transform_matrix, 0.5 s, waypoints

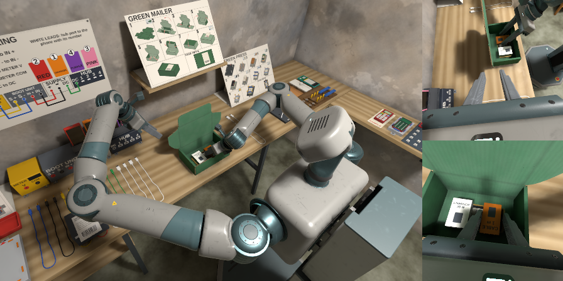R 575 -51 30, 60 0 -80, 0 -100 0, 55. L 658 199 235, -3 -53 -85, -100 1 3, 37. Base. Camera -64 485 951, 54 -45 -71, -62 -78 2
right matrix: 0.800 -0.002 0.600 0.575 -0.001 -1.000 -0.002 -0.051 0.600 0.001 -0.800 0.030; gripper: 0.055
left matrix: 0.012 -0.999 -0.030 0.658 -0.847 0.005 -0.531 0.199 0.531 0.032 -0.847 0.235; gripper: 0.037
base: 0.000 0.000 0.000

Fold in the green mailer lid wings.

right matrix: 0.838 -0.125 0.532 0.575 -0.144 -0.990 -0.005 -0.058 0.527 -0.073 -0.847 0.103
left matrix: 0.012 -0.999 -0.030 0.657 -0.847 0.005 -0.531 0.114 0.531 0.032 -0.847 0.205
